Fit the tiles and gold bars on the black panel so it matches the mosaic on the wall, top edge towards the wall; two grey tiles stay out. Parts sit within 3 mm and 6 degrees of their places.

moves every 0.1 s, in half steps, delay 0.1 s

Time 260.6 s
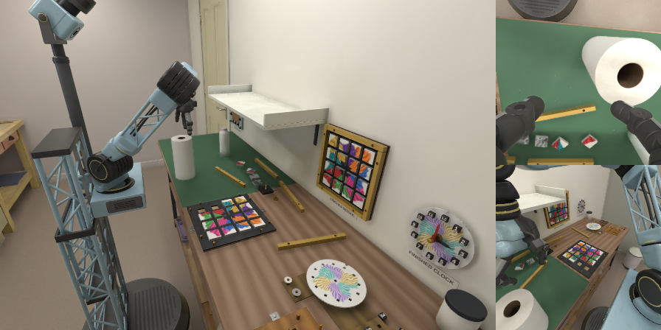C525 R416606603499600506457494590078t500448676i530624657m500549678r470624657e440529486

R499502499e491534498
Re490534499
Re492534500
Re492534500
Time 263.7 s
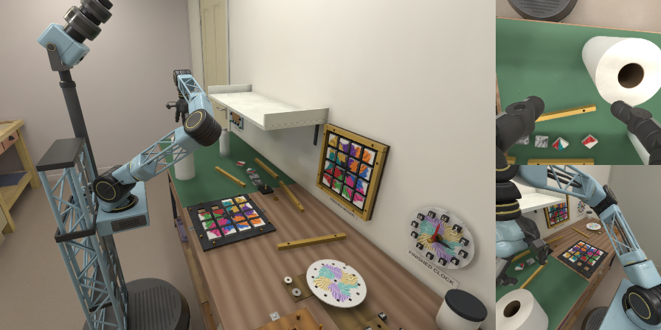C525 R416606603499600506457494590078t500448676i530624657m500549678r470624657e458574497

Re529548537
Re522538530
R500502500
hold
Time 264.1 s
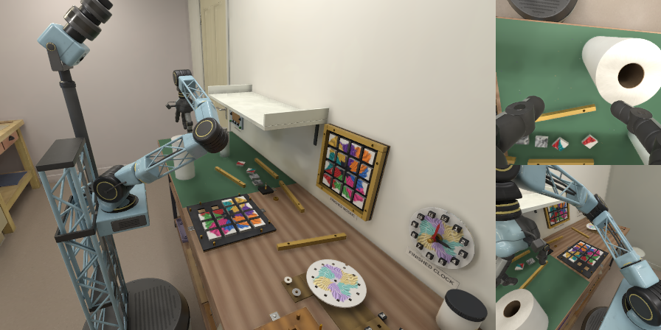C525 R416606603499600506457494590078t500448676i530624657m500549678r470624657e464584504

hold
hold
R514500499500504500500m500499500e490482481
R533500500499508499500t500504500m500496500e478460459
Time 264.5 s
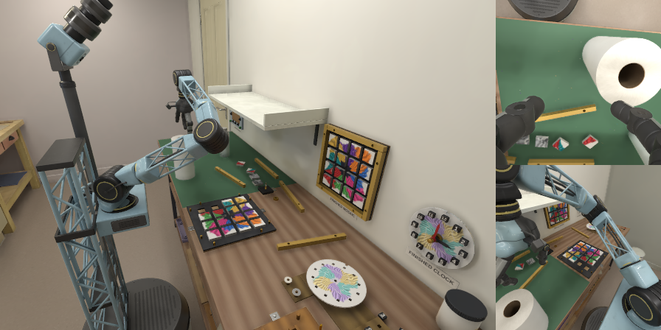C525 R416606603499600506457495590078t500448676i530624657m500549678r470624657e464584505

R560504502500514497500t500505500m500495500e461436438
R585512507501518496500t500505500m500495500e450428433
R609526507500526494500t500505500m500495500e466456448
R622546507500530494500t500501500m500498500e493494472
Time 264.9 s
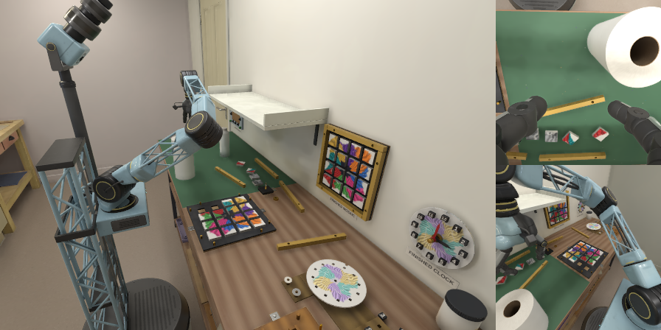C525 R428607604501600505465496594071t500451676i530624657m500545678r470624657e457572494

R617576510500532494500t500504500i500497503m500494499r500497503e512520484
R598602510501534493500t500501500i500501500m500499500r500501500e518528489
R566622508500534492500t500502500m500498500e517530493
R540634509500532492500t500502500m500501500r500501499e517530499
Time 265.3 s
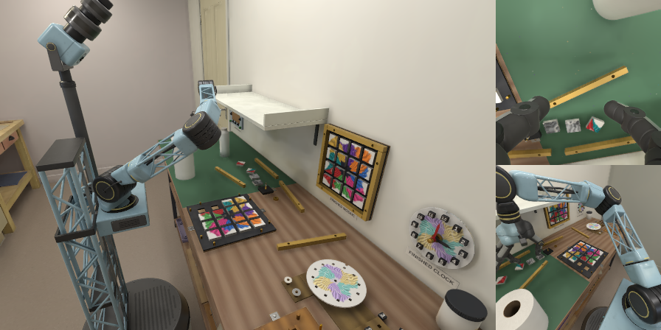C525 R451622606505600503488498599063t500454676i530623658m500541678r470624658e457574490

R522642509500532492500e519530506
R513642512501532493500t500501500r500501499e521530516
R516636527501532493500r500502498e523534537
R524624551501530493500e525538565
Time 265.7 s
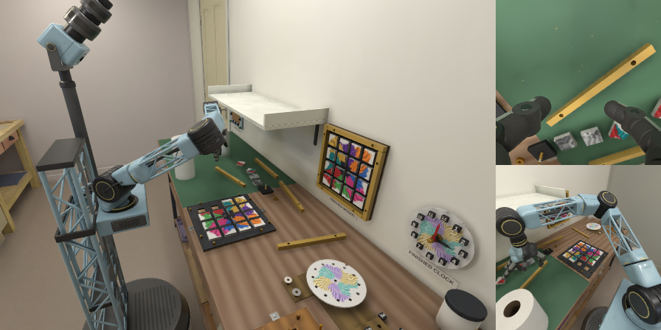C525 R458651607511599499512499599063t500456676i530625657m500541678r470623659e461580492

R539590586501518496500e525542592
R553556612e522546608
R561530624e514544617
R565520628e505542620
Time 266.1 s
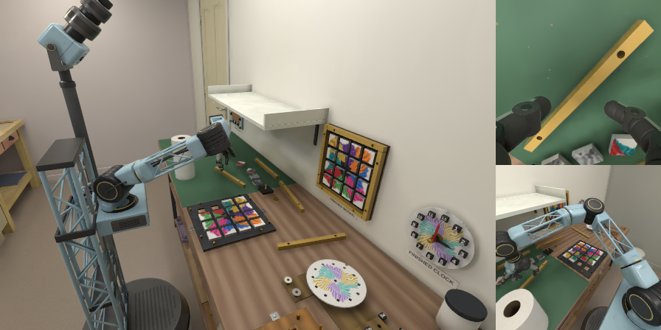C525 R467670623513599497526499597063t500455676i530625657m500542678r470623659e466589510

R567512629e498544619
R568512625e491544618
R563512610e485538607
R553510591e482532592
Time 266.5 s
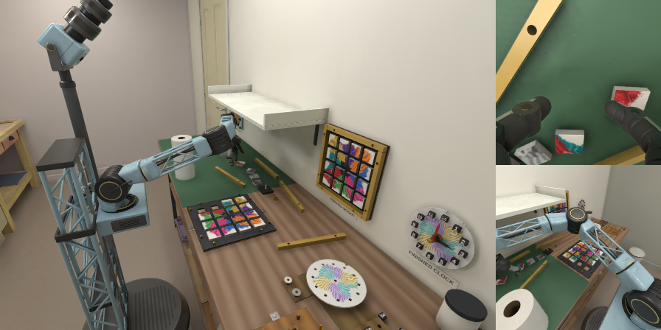C525 R481674649513599497526499597063t500455676i530625657m500542678r470623659e466598536

R536506565e485524565
R522504541e491518540
R511502521
hold
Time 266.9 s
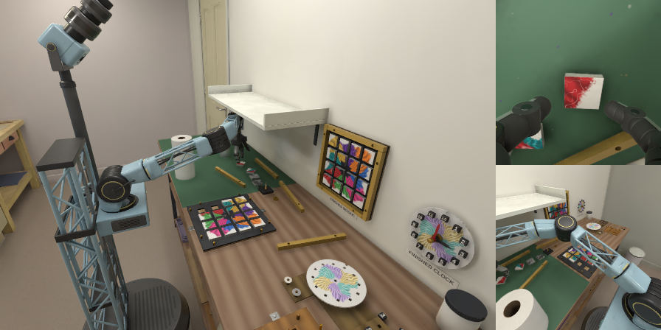C525 R490675664513599497526499597063t500455676i530625657m500542678r470623659e463604551

hold
hold
R500512500
R500524500500502500500
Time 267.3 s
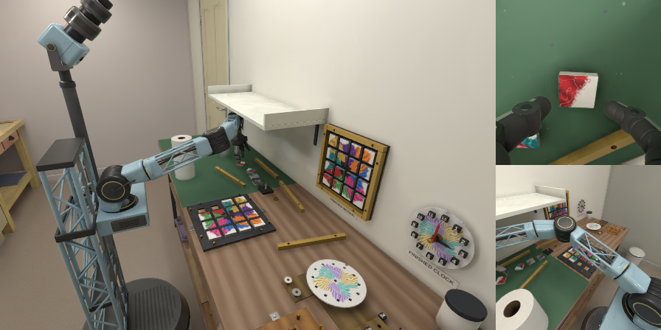C525 R490675665514599498525498597063t500455676i530625657m500542678r470623659e463605551

R500532500
R499532499
R499526499
R500518500
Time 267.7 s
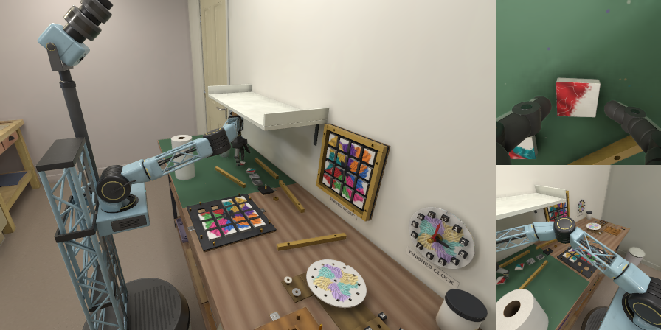C525 R490681665514599498526498597063t500455676i530625657m500542678r470623659e463607552

R500510500
hold
hold
hold
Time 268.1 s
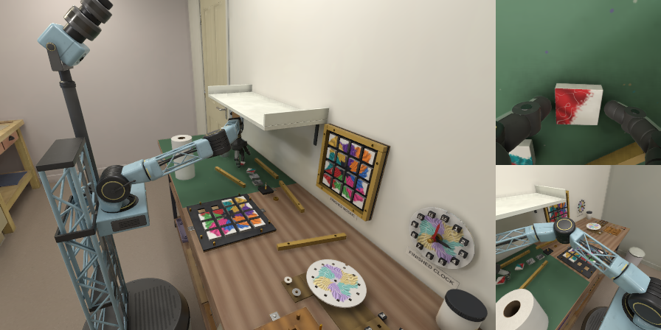C525 R490684665514599498526498596063t500455676i530625657m500542678r470623659e464608552

Rt500502500m500498500r500502498
Rt500505500m500495500
Rt500509500
Rt500505500m500495500
Rt500505500m500495500
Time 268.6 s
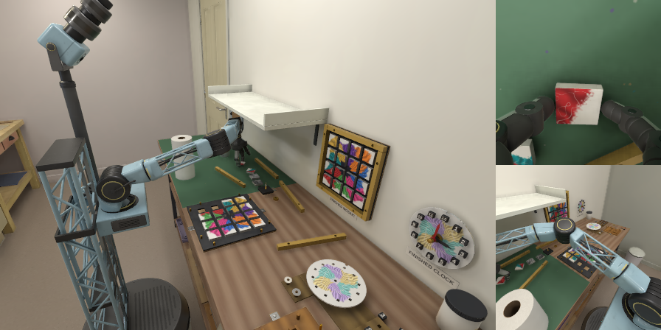C525 R490684665514599498526498596054t500461676i530625657m500538678r470622660e464608552

Rt500504500m500495500
Rt500503499i500499501m500497499
Rt500505499i500495504m500493498r500499501
R500496500t500505499i500493506m500492498r500495504e501504499
R500482500t500506499i500493506m500491498r500492506
R500468497i500492506r500492506
R496458486500494500500i500492506r500492506
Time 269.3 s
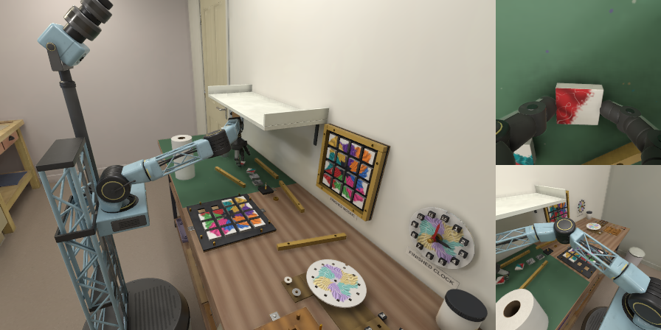C525 R490683665514599498526498597049t500463676i530619662m500535678r470617664e464608551

R491458471499486501500i500492506r500492505e505478470
R484466446497476503500i500492505r500493505e515482441
R477480423497466503500i500492505e522482415
R469490397497456506500i500495503r500496502e526484389
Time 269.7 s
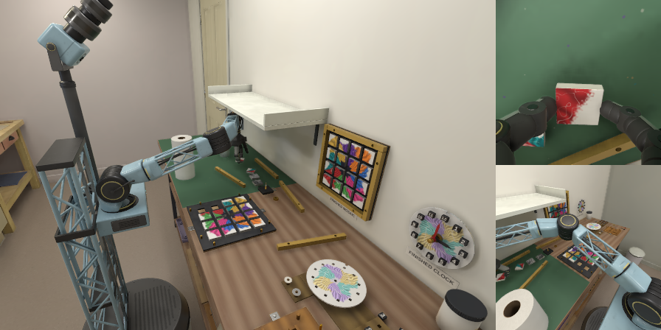C525 R488675659514599499516499599049t500463676i530610669m500535678r470608670e465603545

R465496380496448507500i500494503r500499500e525488373
R463498373497444506500e521494366
R462500372497444506500i500496502r500497501e514498365
R462500372497444506500i500496502r500495502e507504366
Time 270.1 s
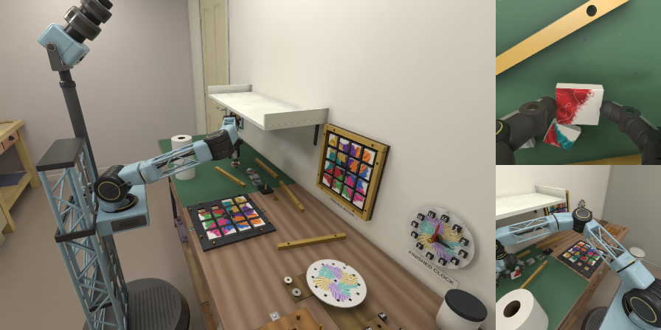C525 R481673635511599501480501598049t500463676i530602673m500535678r470605671e470600519

R462500372497444506500e501510367
R462500372497444506500i500497501r500495502e494512369
R462500372497444506500e488518369
R462500372499444504500e483526369
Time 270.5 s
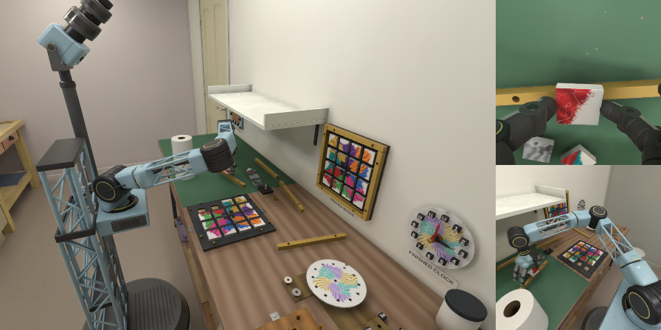C525 R473673609507600504443500582049t500463676i530598675m500535678r470600674e470601490

R462502372499444504500e476532368
R462502372499442504500e469536370
R462500372500442503500e460540371
R462500372500444503500e453544372
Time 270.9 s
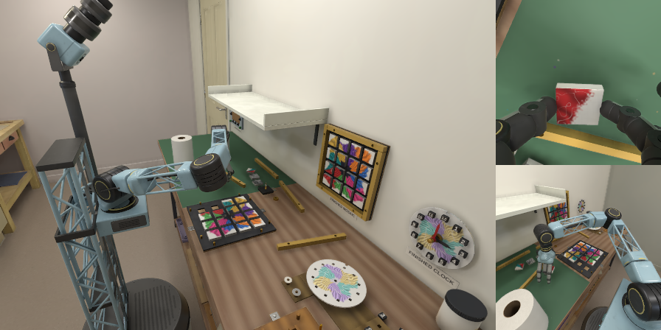C525 R465674582503600507414499551049t500463676i530597675m500535678r470597675e465607462

R462502372500444503500e445550373
R463502373503444503500e433556373
R463500373503444503500e425558377
R462500372503444503500e418566384
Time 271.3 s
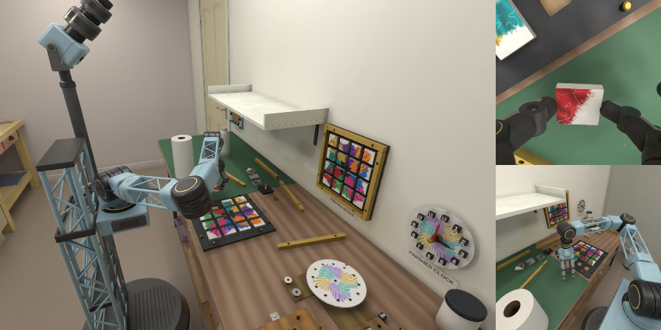C525 R457674555499600509401498512049t500463676i530597675m500535678r470597675e453617434

R462502377503444500500e413570393
R465502389503450500500e414564407
R472502408503460500500
R481506437501472501500e436512448
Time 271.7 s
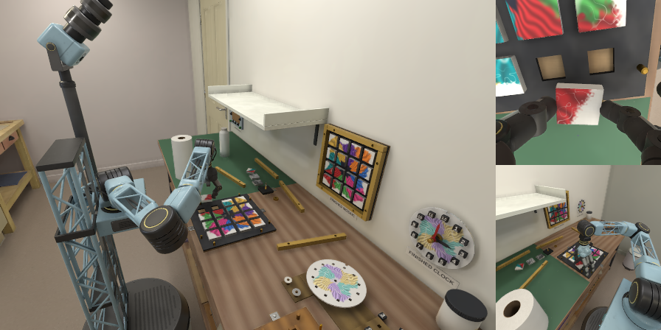C525 R449673530495599512404498473049t500463676i530597675m500535678r470597675e434632411

R488510460499482501500e451480464
R493516481499490501500e472484480
R498520493
R501514499
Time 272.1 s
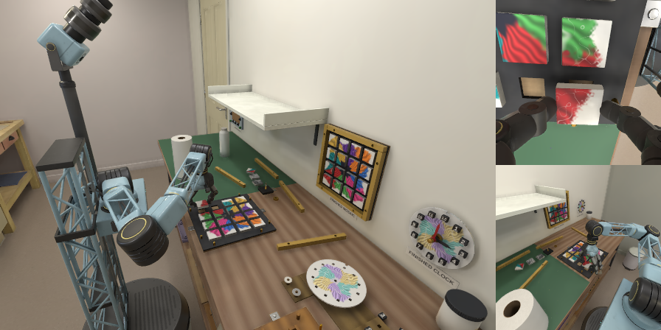C525 R445676520493599512409498458049t500463676i530597675m500535678r470597675e423633402

hold
R499500501
hold
hold
hold
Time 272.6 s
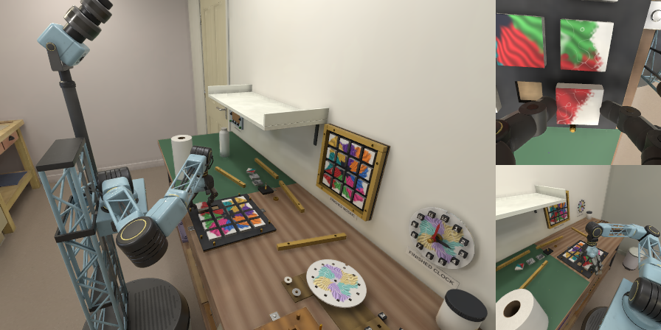C525 R445677520492599511409498458049t500463676i530597675m500535678r470597675e423633402

hold
hold
R499500501
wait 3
R499506501499502499500
R496512502
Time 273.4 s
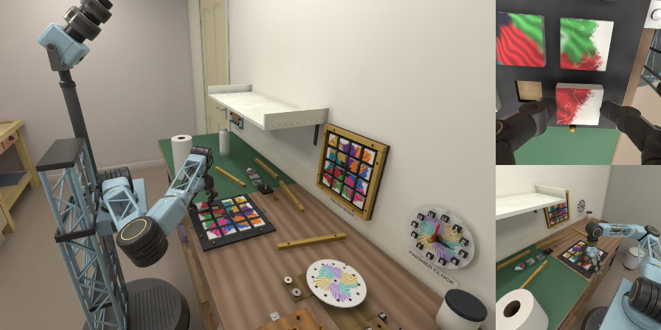C525 R445678520492599511409498459049t500463676i530597675m500535678r470597675e423633402

R496514502
R499514501
R499514501
R499512501
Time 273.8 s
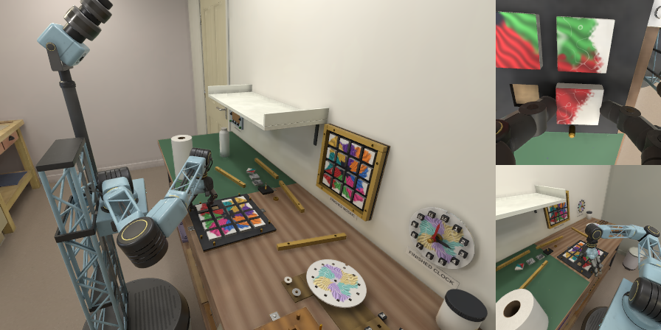C525 R445681520493599511409498459049t500463676i530597675m500535678r470597675e423634402

hold
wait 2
Rt500503499m500496499
Rt500501500m500499500
Rt500499500m500501500
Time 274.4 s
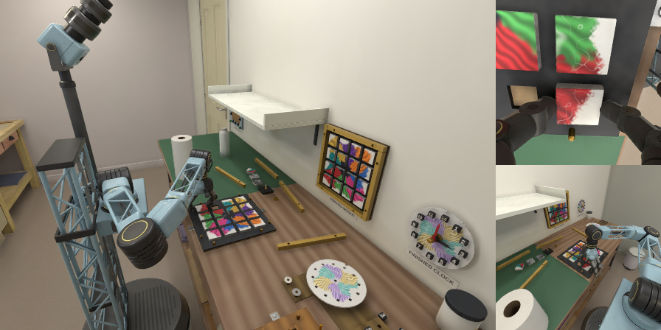C525 R445682520493599511409498459050t500463676i530597675m500536678r470597675e423634402

hold
Rt500498500m500501500
Rt500498500
Rt500497500m500502500
Rt500497500m500501500
R500492500
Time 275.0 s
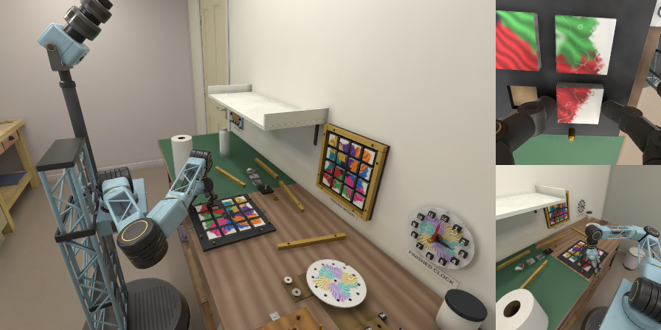C525 R445682520493599511409498459054t500461676i530597675m500538678r470597675e423634402

R500478500t500498500
R500462500i500511494r500511494e501480501
R500450500i500516490r500516491e503474505
R500458500i500516490r500516490e502476504
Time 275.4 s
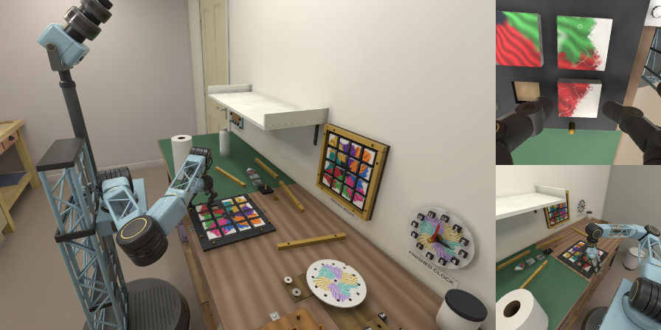C525 R445677520493599511409498459056t500459676i530599674m500539678r470599674e423632402

R500478500i500514491r500514491e502488504
Ri500509494r500511492
Ri500508494r500509494
Ri500506495r500506495
